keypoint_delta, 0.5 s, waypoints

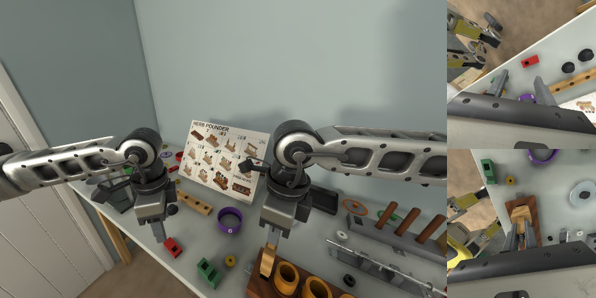R 107 299 204, 0 100 0, 51 0 86, 13. L -148 325 246, 0 100 0, -25 0 97, 55. Base. Camera 477, 0 44 90, 100 0 0

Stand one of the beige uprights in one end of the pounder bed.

R501514500507500511493500488 L500500500 B500500500
